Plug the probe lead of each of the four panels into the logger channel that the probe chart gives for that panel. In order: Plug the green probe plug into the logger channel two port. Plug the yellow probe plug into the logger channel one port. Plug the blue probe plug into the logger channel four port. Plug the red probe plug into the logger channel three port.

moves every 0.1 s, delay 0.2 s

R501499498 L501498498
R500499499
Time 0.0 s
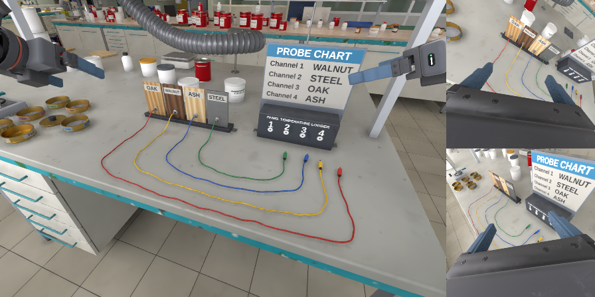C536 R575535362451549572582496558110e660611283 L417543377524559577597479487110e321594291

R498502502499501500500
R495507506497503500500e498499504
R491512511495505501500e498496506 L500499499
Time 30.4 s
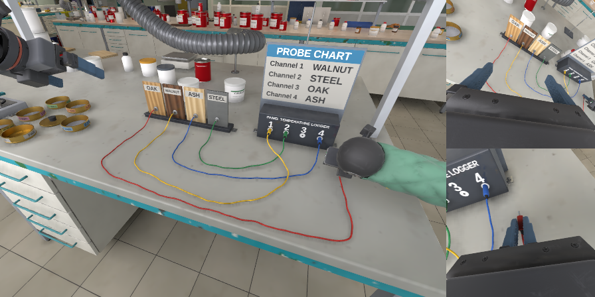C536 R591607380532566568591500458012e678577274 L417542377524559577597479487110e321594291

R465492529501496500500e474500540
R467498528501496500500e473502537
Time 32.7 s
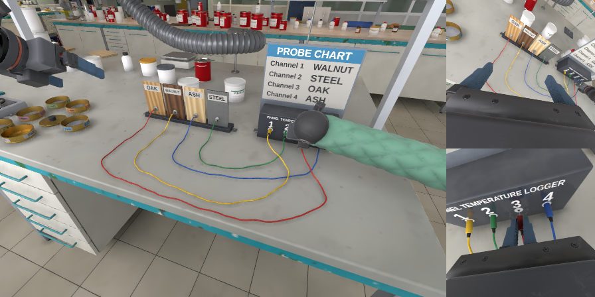C536 R572608410526565571594500466012e661580298 L417543376524559577597479487110e321594291

hold
R501498500
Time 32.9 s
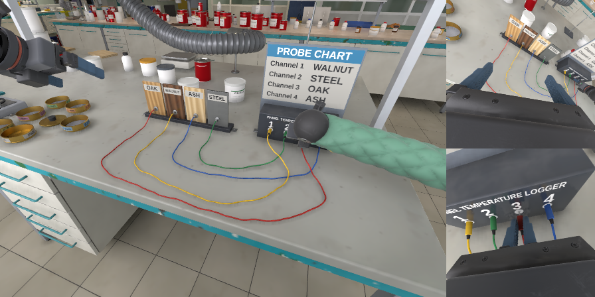C536 R573608411526565571594500466012e661580298 L417543376524559577597478487110e321594291

hold
R502498501
R503498504
R504498507
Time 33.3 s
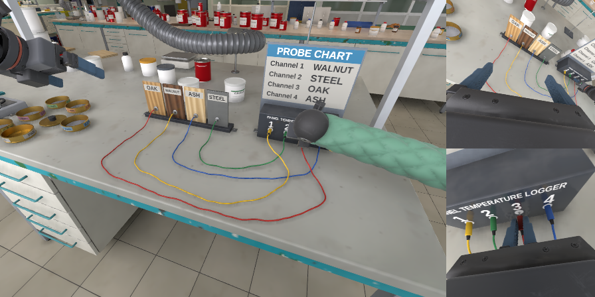C536 R573608411526565571594500466012e661580298 L417543376524559577597478487110e321594291

R504498508
R504498508
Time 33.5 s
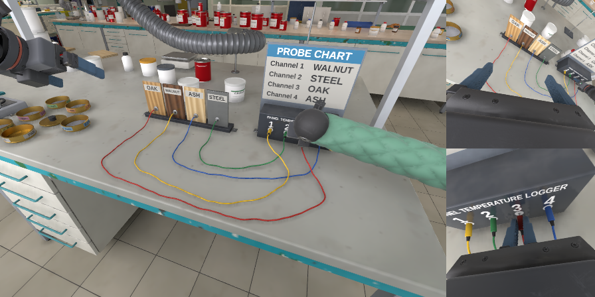C536 R573608412526565571594500466012e661580298 L417543377524559577597478487110e321594291

R504498508
R503498504
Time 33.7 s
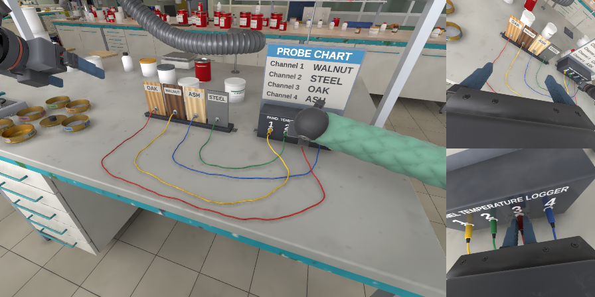C536 R574608413526566571594500466012e660580299 L417543377524559577597478487110e321594291

R502499500
R501499497
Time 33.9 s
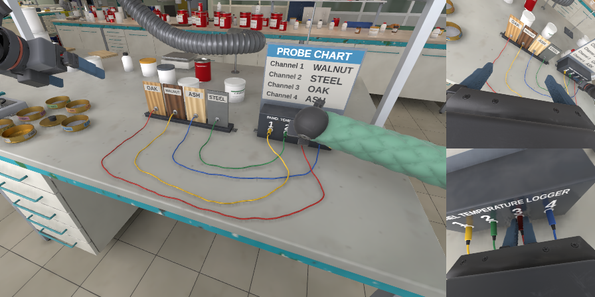C536 R574608414526566570594500466012e660580299 L417543377524559577597478487110e321594291

hold
R500498497
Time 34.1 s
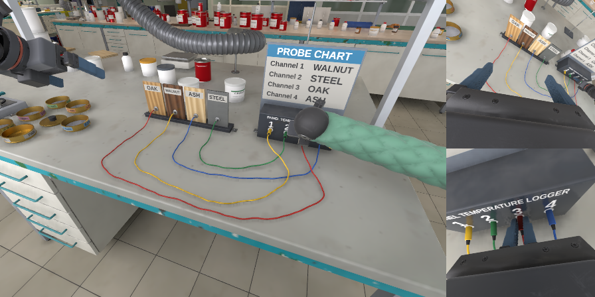C536 R574608413526565571594500466012e661580298 L417543377524559577597478487110e321594291

hold
hold
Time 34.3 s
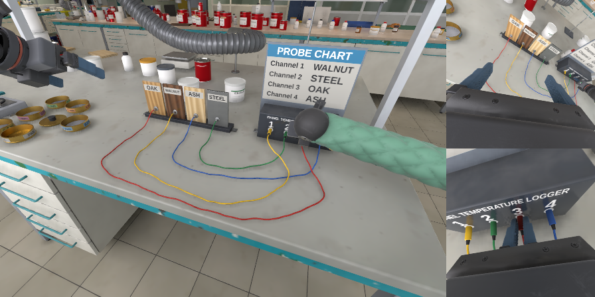C536 R574608413526565572594500466012e661580298 L417543376524559577597479487110e321594290

R500498497500500500514
hold
hold
